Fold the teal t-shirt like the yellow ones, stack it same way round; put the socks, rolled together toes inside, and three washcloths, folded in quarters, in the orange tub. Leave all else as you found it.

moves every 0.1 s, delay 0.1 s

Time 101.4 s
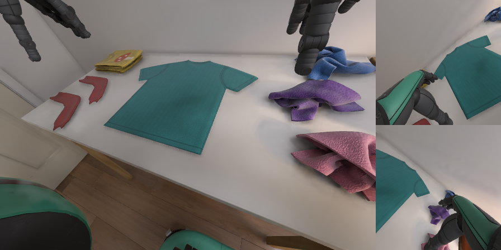C549 R534518301501600500539500592096t515488623i521606624m504606625r487607622l472604602e598489238 L430513333499600500461499408096t515512623i521394624m504394625r487393622l472396602e378524270 E524530

hold
B501503500
B502512500
B504525500
R496500502 L496502502 B506537500
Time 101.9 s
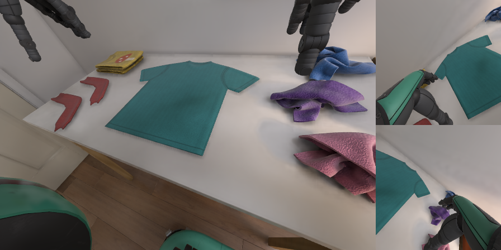C549 R534518301500600500539500592096t515488623i521606624m504606625r487607622l472604602e598489238 L430512334499600500461500408096t515512623i521394624m504394625r487393622l472396602e378524270 E524530

B508546500
B509554500
B510560500
B511563500
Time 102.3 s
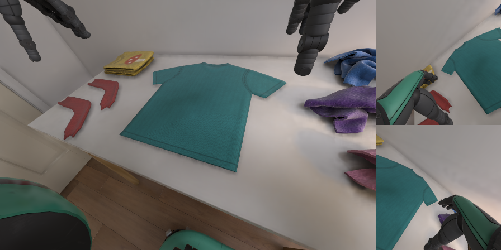C549 R534518301500600500539500592096t515488623i521606624m504606625r487607622l472604602e600489236 L430513333499600500461499408096t515512623i521394624m504394625r487393622l472396602e381524268 E524530

B511564500
B511562500
B510558500
B509552500
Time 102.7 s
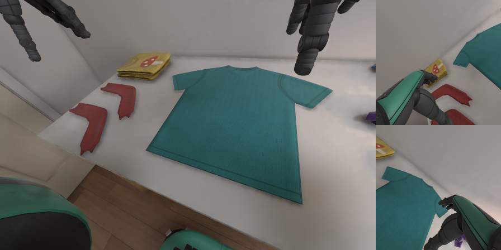C549 R534518301501600500539500592096t515488623i521606624m504606625r487607622l472604602e601489236 L430513333499600500461499408096t515512623i521394624m504394625r487393622l472396602e381524268 E524530

B507543500
B505533501
B503521501
B502509500
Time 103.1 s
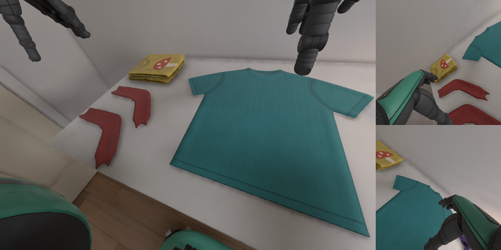C549 R534518301501600499539500592096t515488623i521606624m504606625r487607622l472604602e599489237 L430513333499600499461499408096t515512623i521394624m504394625r487393622l472396602e380524269 E524530

hold
hold
hold
hold
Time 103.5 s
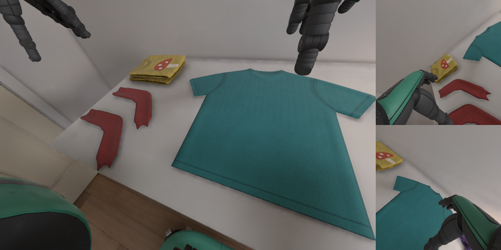C549 R534518301500600500539500592096t515488623i521606624m504606625r487607622l472604602e597489238 L430513333499600500461499408096t515512623i521394624m504394625r487393622l472396602e378524270 E524530

hold
hold
hold
hold
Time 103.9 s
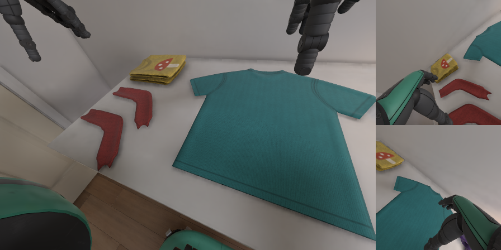C549 R534518301501600500539500592096t515488623i521606624m504606625r487607622l472604602e597489238 L430513333499600500461499408096t515512623i521394624m504394625r487393622l472396602e378524270 E524530

hold
E499500
E483501
E456503
E427506
E413507
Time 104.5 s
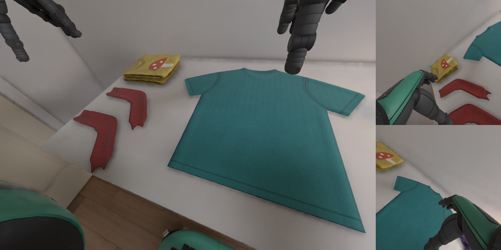C550 R530518303501600500533500594096t515488623i521606624m504606625r487607622l472604602e597489244 L424513329499600500466499406096t515512623i521394624m504394625r487393622l472396602e376524263 E521530

E421506
E448504
hold
hold
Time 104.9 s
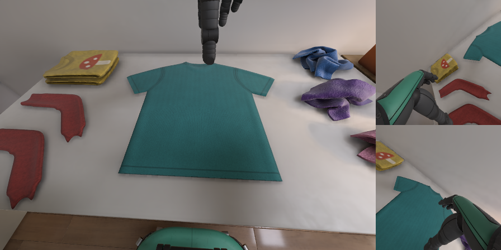C554 R506517309501600500503500600096t515488623i521606624m504606625r487607622l472604602e588488273 L397512302499600499497499400096t515512623i521394624m504394625r487393622l472396602e372523224 E502532

hold
hold
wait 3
R500500499499500500500
R499502498498500502500
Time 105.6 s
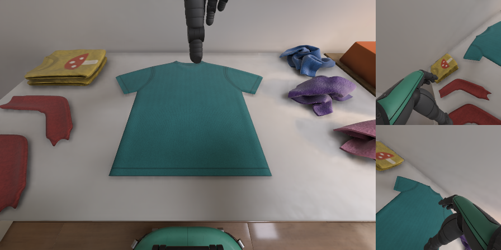C554 R503517309501600500500500600096t515488623i521606624m504606625r487607622l472604602e586488276 L395512299499600499500499400096t515512623i521394624m504394625r487393622l472396602e372523220 E500532

R497505496495499503500
R495507494493499505500e504503500
R493508491490499507500e504502499
R492509488488499508500e505504500
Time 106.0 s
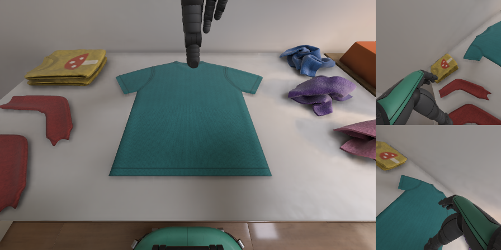C554 R502519308496600493499507600096t515488623i521606624m504606625r487607622l472604602e587489276 L395512299499600499500499400096t515512623i521394624m504394625r487393622l472396602e372523220 E500532

R491509486485499510500e506507501
R489509484483499512500e506509502
R487507482481500514500e507510502
R485503480478501516500e508510501
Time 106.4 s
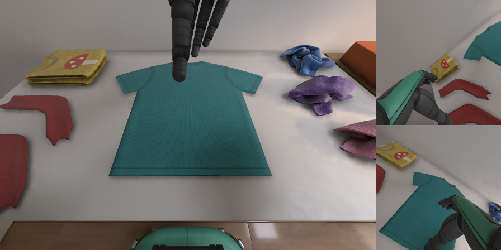C554 R497523301482594472495527596096t515488623i521606624m504606625r487607622l472604602e589492277 L395512298499600499500499400096t515512623i521394624m504394625r487393622l472396602e372523220 E500532

R484499479476502518500e509510500
R483494479474503520500e510514501
R484487480471505521500e511514500
R484480483469507522500e511515500
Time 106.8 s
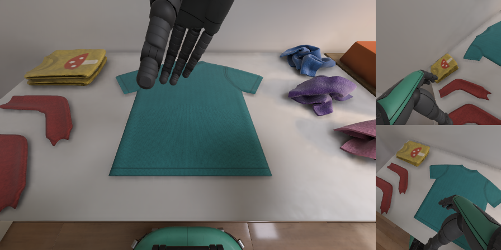C554 R490523292462576447488553584096t515488623i521606624m504606625r487607622l472604602e593497277 L395511298499600499500499400096t515512623i521394624m504394625r487393622l472396602e372523220 E500532

R485473489467509523500e511514499
R487466495465511524500e512516498
R491461504462513525500e513517498
R496458516460515525500e513518497
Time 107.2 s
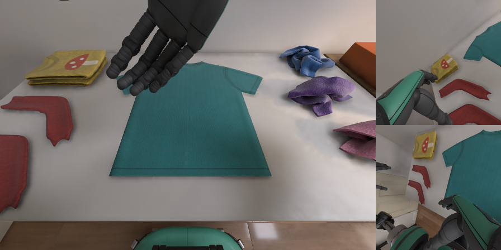C554 R482510285434521427471582550096t515488623i521606624m504606625r487607622l472604602e598503277 L395512299499600500500500400096t515512623i521394624m504394625r487393622l472396602e372523220 E500532

R501455529459517524500e514517495
R508458541457519524500e513518495
R516462553454520523500e513518494
R525472564452520522500e512519494
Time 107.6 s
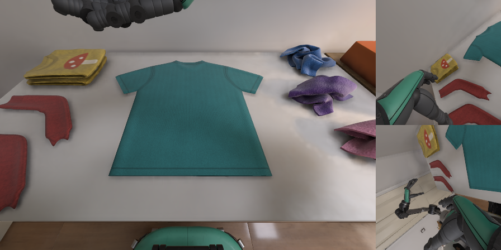C554 R481488296423456453447585507096t515488623i521606624m504606625r487607622l472604602e603509275 L395511298499600499500499400096t515512623i521394624m504394625r487393622l472396602e372523220 E500532

R533484573451521521500e512516492
R540499578450521520500e512516491
R546514579449521519500e513519490
R550531577448520518500e512518490
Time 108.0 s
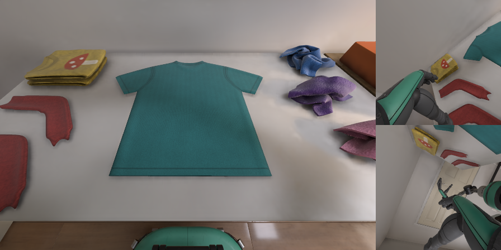C554 R494479329438424522422556474096t515488623i521606624m504606625r487607622l472604602e608517272 L395512299499600499500499400096t515512623i521394624m504394625r487393622l472396602e372523220 E500532

R553546571447519517500e512514488
R554555562447518517500e510513489
R550558551448517517500e507511492
R541555541449514518500
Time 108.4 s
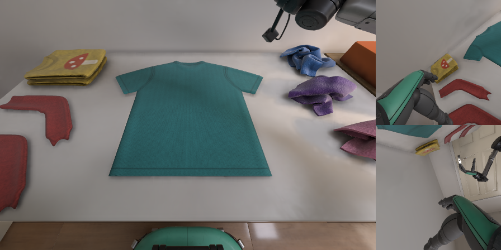C554 R517498362470457585405511472096t515488623i521606624m504606625r487607622l472604602e613523267 L395511299499600499500499400096t515512623i521394624m504394625r487393622l472396602e372523220 E500532

R532550529450511519500e500504499
R525548518451509520500e499504501
R519545507452507519500
R515542498454505517500
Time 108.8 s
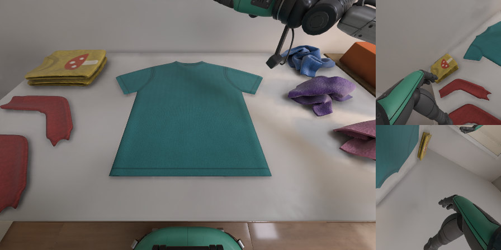C554 R533523376490523597404471496096t515488623i521606624m504606625r487607622l472604602e614525266 L395512299499600499500499400096t515512623i521394624m504394625r487393622l472396602e372523220 E500532

R513537492458504511500
R513529490465503502500
R515521489472501496500
R515516487475500494500
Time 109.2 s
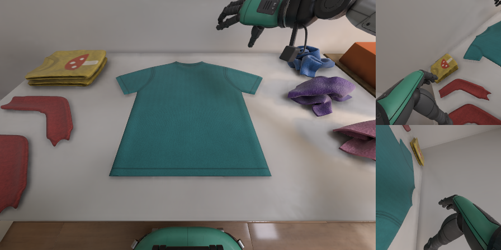C554 R538540374487569571410461522096t515488623i521606624m504606625r487607622l472604602e612526268 L395512299499600499500499400096t515512623i521394624m504394625r487393622l472396602e372523220 E500532

R514512484477499495500
R513508483479499495500e496490504
R512505482481498496500e496489504
R511502482482498496500
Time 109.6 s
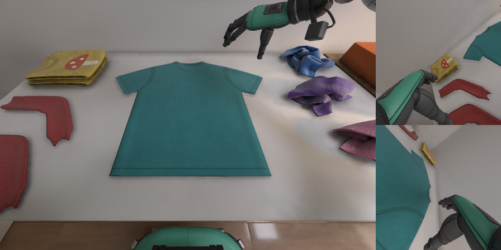C554 R545548366494592538408480533096t515488623i521606624m504606625r487607622l472604602e610522270 L395512299499600499500499400096t515512623i521394624m504394625r487393622l472396602e372523220 E500532

R510499483484498497500
R508498484486498497500
R507498485488498498500
R506498487490498498500
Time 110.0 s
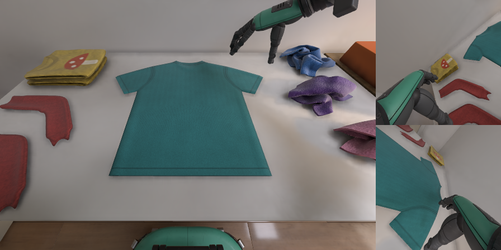C554 R550549358498599515406493533096t515488623i521606624m504606625r487607622l472604602e609519271 L395511299499600499500499400096t515512623i521394624m504394625r487393622l472396602e372523220 E500532

R505497490492499498500
R504497492494499499500
R503498494496499499500
R502498497
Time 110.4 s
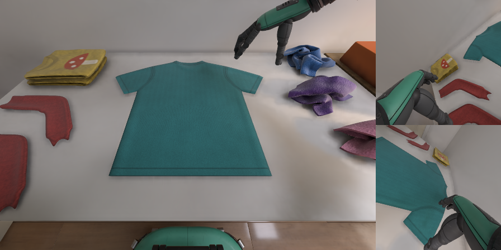C554 R552548353500600503405499532096t515488623i521606624m504606625r487607622l472604602e608518272 L395512298499600499500499400096t515512623i521394624m504394625r487393622l472396602e372523220 E500532

R500499499499500500500
hold
hold
hold
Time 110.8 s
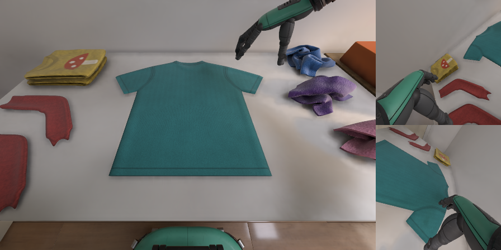C554 R552548352500600500405500532096t515488623i521606624m504606625r487607622l472604602e608518272 L395512298499600499500499400096t515512623i521394624m504394625r487393622l472396602e372523220 E500532

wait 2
L499501499
L498502499
L497503499500499499500
L496505499
L495506499e499505496
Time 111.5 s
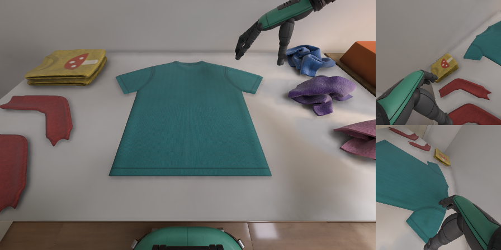C554 R552548352500600500405500531096t515488623i521606624m504606625r487607622l472604602e608518272 L395512298500600499500499400096t515512623i521394624m504394625r487393622l472396602e372523219 E500532

L495507499501499499500e499508495
L494508500501499498500e499509495
L494509500501500498500e500509494
L494511500501500497500e500510494
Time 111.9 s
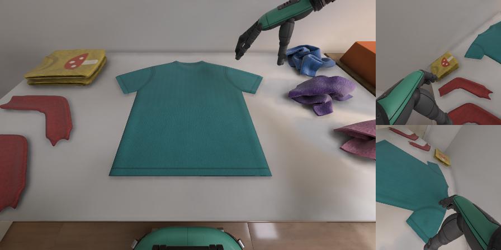C554 R552548352500600500405500531096t515488623i521606624m504606625r487607622l472604602e608518272 L392516298502600500502500400096t515512623i521394624m504394625r487393622l472396602e372526217 E500532

Re500502500 L495513500501500496500e501513494
L496515501501500496500e502515494
L498516502501501496500e502516494
L500519503501501495500e502519496
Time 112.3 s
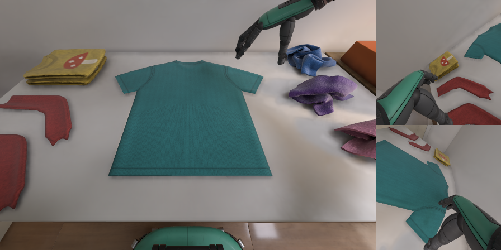C554 R552547351500600500405500531096t515488623i521606624m504606625r487607622l472604602e608518272 L390521298507600502501502400096t515512623i521394624m504394625r487393622l472396602e372531214 E500532

Re500496499 L503519505502502494500e503521499
L506520507502503493500e504523502
L510519509503505493500e504523503
L515522511503506493500e505525506
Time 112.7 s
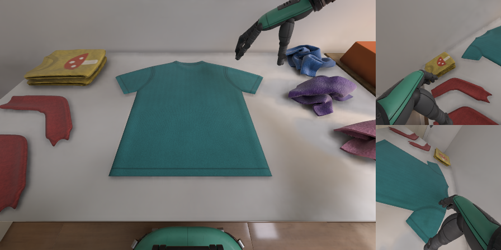C554 R552548352500600500405500532096t515488623i521606624m504606625r487607622l472604602e608518272 L392530301516599504499504400096t515512623i521394624m504394625r487393622l472396602e373540214 E500532

R501501500 L520521514503507492500e506526510
L526517516504508492500e507525514
L532516516505510492500e508526517
L538513518505512492500e509525521
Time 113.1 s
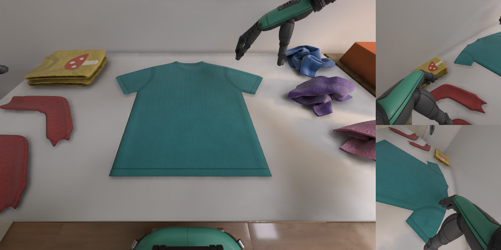C554 R553548352500600500405500531096t515488623i521606624m504606625r487607622l472604602e608518272 L401539307527596506489509401096t515512623i521394624m504394625r487393622l472396602e376551218 E500532

L544509519506513492500e511523525
L551505519507514492500e512521528
L557501517507516493500e513519532
L561497514507517495500e515515535
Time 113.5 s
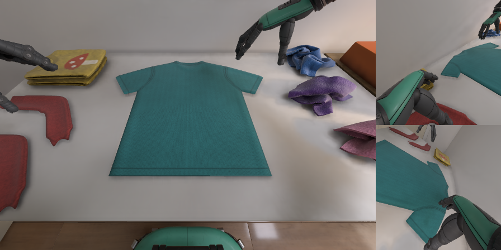C554 R553548352500600500405500531096t515488623i521606624m504606625r487607622l472604602e608518272 L420542315539592507471520406096t515512623i521394624m504394625r487393622l472396602e380560228 E500532

L565492510508518496500e516511537
L568489506509519496500e517508538
L572482502510519494500
R501502502 L502503502499501500500 B500500500
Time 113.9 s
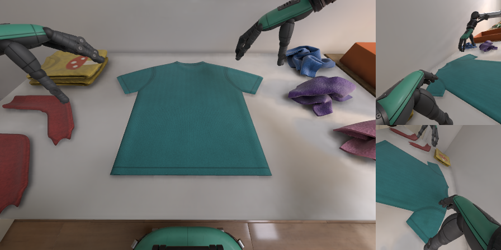C554 R553548352500600500405500531096t515488623i521606624m504606625r487607622l472604602e608518273 L441541320544589506454529416096t515512623i521394624m504394625r487393622l472396602e385564241 E500532

L503502501
hold
hold
hold
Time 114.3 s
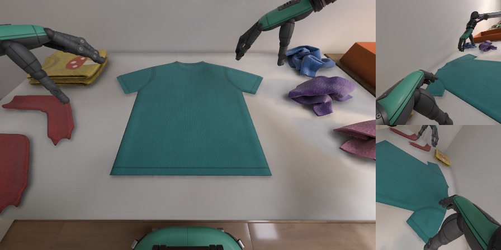C554 R553548352500600500405500531096t515488623i521606624m504606625r487607622l472604602e608518273 L441542319544589505453528416096t515512623i521394624m504394625r487393622l472396602e385564241 E500532

L500500501
L503499501500500501500
L508498501501502502500
L514495502502504503500
L519495504503505504500e497487511
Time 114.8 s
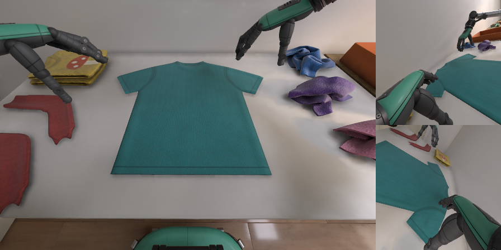C554 R553548352500600500405500531096t515488623i521606624m504606625r487607622l472604602e608518273 L443541320543590505451528417096t515512623i521394624m504394625r487393622l472396602e385563243 E500532

L500503503499500500500 B500500500
hold
hold
hold
hold
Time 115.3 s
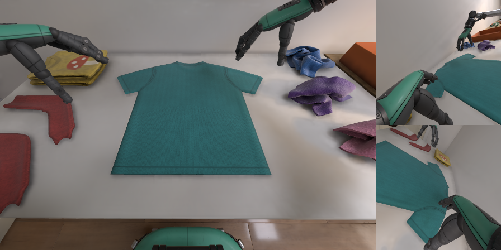C554 R553548352500600500405500532096t515488623i521606624m504606625r487607622l472604602e608518273 L443541320543590505451528417096t515512623i521394624m504394625r487393622l472396602e384563243 E500532

Le498497498
Le495494496
L499500501e493491495
Le494492495
hold
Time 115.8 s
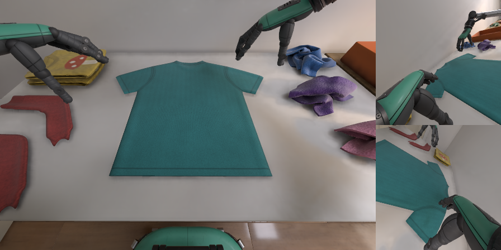C554 R553548352500600500405500531096t515488623i521606624m504606625r487607622l472604602e608518272 L443541319543590505451527417096t515512623i521394624m504394625r487393622l472396602e383560240 E500532

hold
hold
hold
Le497496498
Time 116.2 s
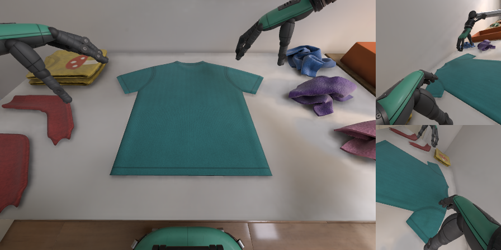C554 R553548352500600500405500531096t515488623i521606624m504606625r487607622l472604602e608518272 L443541319543590505451528417096t515512623i521394624m504394625r487393622l472396602e382559240 E500532

Le490485491
Le485474485
Le485469483
Le487468484
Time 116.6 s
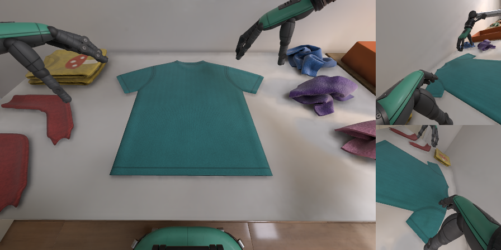C554 R553548352500600500405500531096t515488623i521606624m504606625r487607622l472604602e608518272 L443541319543590505451527417096t515512623i521394624m504394625r487393622l472396602e378553236 E500532

Le489469486
Le491471488
Le495481492
hold
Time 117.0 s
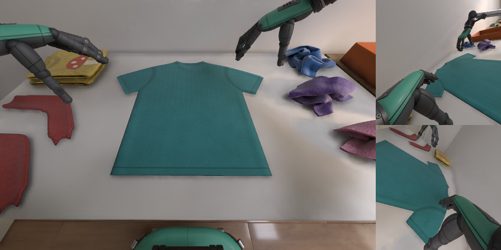C554 R553548352500600500405500531096t515488623i521606624m504606625r487607622l472604602e608518272 L443541319543590505451528417096t515512623i521394624m504394625r487393622l472396602e373540230 E500532

hold
hold
hold
hold
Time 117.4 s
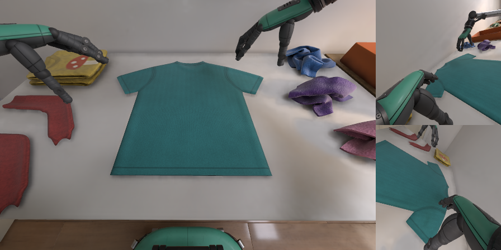C554 R553548352500600500405500531096t515488623i521606624m504606625r487607622l472604602e608518272 L443541319543590505451528417096t515512623i521394624m504394625r487393622l472396602e373538230 E500532

hold
L501500500
L502501500e501501503
L504501500500501500500e501504504
L506501500500502500500e501505505
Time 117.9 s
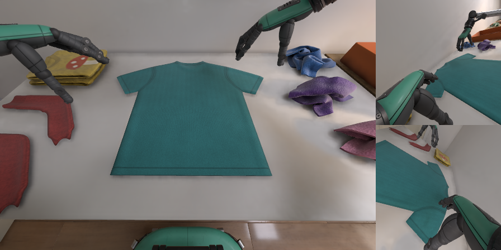C554 R553548352500600500405500531096t515488623i521606624m504606625r487607622l472604602e608518272 L444542320543590505451527417096t515512623i521394624m504394625r487393622l472396602e373538230 E500532

L509501500500502500500e502505507
L511501500501503500500e503506509
L514501500501504501500e503506512
L516501501501504501500
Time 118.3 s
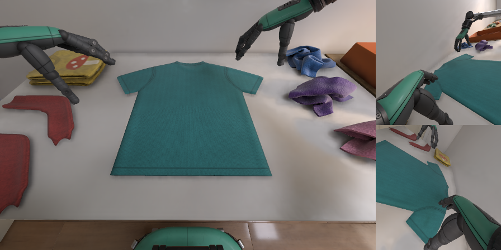C554 R553548352500600500405500531096t515488623i521606624m504606625r487607622l472604602e608518272 L447542320543590504448528419096t515512623i521394624m504394625r487393622l472396602e374541233 E500532

L519500501501505501500
L521500500502506502500e505503518
L524500499502507503500e505499519
L525499498502507504500e505497520
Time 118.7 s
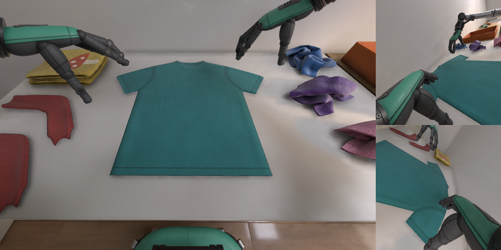C554 R553548352500600500405500531096t515488623i521606624m504606625r487607622l472604602e608518272 L455543320541591502441528424096t515512623i521394624m504394625r487393622l472396602e376542240 E500532

L525499497503507505500e506495520
L525501497503507507500e506493521
L524500497503507507500e507490521
L522500496503507508500e507488520
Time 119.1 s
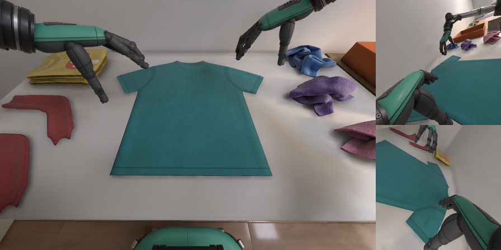C554 R553548352500600500405500531096t515488623i521606624m504606625r487607622l472604602e608518272 L466543319533594501431525432096t515512623i521394624m504394625r487393622l472396602e379540249 E500532

L520500496503506508500e506486518
L518501496504505508500e506486516
L515502497504505508500e506486514
L512501497503504508500e506485512
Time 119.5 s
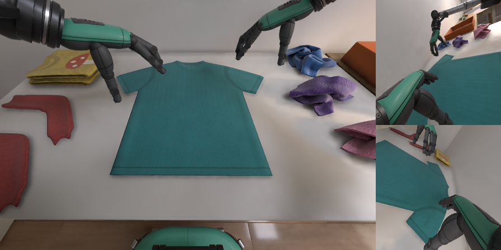C554 R553548352500600500405500531096t515488623i521606624m504606625r487607622l472604602e608518272 L474543318522598503423519439096t515512623i521394624m504394625r487393622l472396602e381535257 E500532

L509502497503503508500e504487509
L507501498503503507500e503487507
L505502499502502505500e502491505
L503501499501501503500e502493503
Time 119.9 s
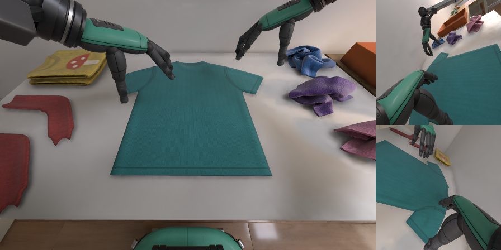C554 R553548352500600500405500531096t515488623i521606624m504606625r487607622l472604602e608518272 L478545317510599507418512444096t515512623i521394624m504394625r487393622l472396602e384529262 E500532

L502500499501501502500e501495502
hold
hold
hold
